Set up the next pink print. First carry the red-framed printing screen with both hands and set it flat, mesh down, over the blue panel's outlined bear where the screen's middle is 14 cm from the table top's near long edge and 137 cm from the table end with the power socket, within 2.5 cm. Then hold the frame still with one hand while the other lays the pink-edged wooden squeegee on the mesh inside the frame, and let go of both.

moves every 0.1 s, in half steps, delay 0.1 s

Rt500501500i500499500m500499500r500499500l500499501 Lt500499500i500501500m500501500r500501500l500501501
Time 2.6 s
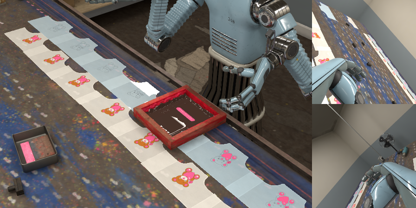C538 R446671637449508414414501551108t516523626i525655627m507655627r489656622l472656603e499739678 L554705540404518523515465592108t516477626i525345627m507345627r489344622l472344603e646741590

R507504495504494505500t500508502i500488500m500488500r500488500l501493503 L495508504492504501500t500492502i500512500m500512500r500512500l500508503
R517512488511484513500t500510502l500491503 L488522508478510503500t500490502l500509503
R529522481519474523500t500511500i500488500m500488500r500488500l500488501 L481536513461514505500t500489500i500512500m500512500r500512500l500511501
R542532475527464529500t500511499i500488500m500488500r500488500l500489500 L477544519446516504500t500489500i500512500m500512500r500512500l500511499
R550538472530460532500t500511499i500488500m500488500r500488500l500489499e505540606 L476550521437514503500t500489500i500512500m500512500r500512500l500511499
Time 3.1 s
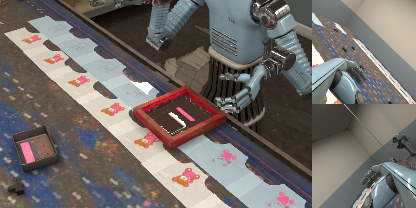C538 R451675633461512409408485537091t516534628i525641627m507642627r489642622l473643607e501745686 L551711542406521527524487596091t516466628i525359627m506358627r489358622l472357607e647748598

R555542470533460533500i500488500m500488500r500488500l500489500e499528617 L474550522437512501500i500512500m500512500r500512500l500511499
R556548472535460534500t500507499i500488500m500488500r500488500l500489500 L473548520435512497500t500493499i500512500m500512500r500512500l500512500
R557550474535460532500t500509500i500495500m500490500r500495500l500495500 L475546519435512495500i500505500m500510500r500505500l500505500
R552546478531464527500t500512500i500495500m500495500r500495500l500496500e538528554 L483540517446510496500t500490500i500505500m500505500r500505500l500505500
R540540482525470523500t500505500i500499500m500500501r500497500l500497500e600566465 L488530513458506496500t500490500i500503500m500503500r500503500
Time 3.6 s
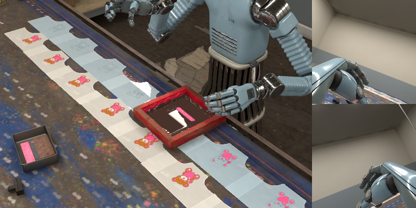C538 R467688625489536407413452492060t516547628i525625627m506623627r489626622l473628606e501750715 L544724548410537520536543582063t516456628i525375627m506377627r489374622l472373606e655749611

R535532486520476521500t500504501i500493500m500497500e586552466 L488526508465506495500t500489500m500501500
R536534487521478522500t500504500i500498500m500499500r500498500e522512526 L486526509462508494500t500500499i500503500m500502500r500502500
R543546489528472526500t500507500i500497500m500498499e480486577 L482530515452512491500t500495500i500507500m500504500
R551560489534466531500t500513499i499494499m500497499e462466598 L479534518443516488500t500499500i500502500m500501500e495436432
R557566487535464534500t500500499i500499500m500499500e455452601 L481536517440520487500t500491500i500504500m500502500e482448436
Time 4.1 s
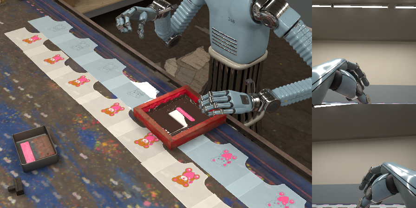C538 R479701621501557418433440458047t516557628i525620627m506621627r489622622l473625606e513758719 L540733550413549509546571554048t516446628i525382627m506381627r489378622l472375606e664731596

R557570488535464534500i500502500m500501500 L481536517442524486500t500499500i500496500m500498500e475456441
R554570492534462537500t500495500 L478534516443526484500e469456443
R556572495534462537500t500498500 L477534514443526482500
R555576500534462537500i500501500 L480532515444528479500i500499500
R554578502532462537500 L480532515447532476500
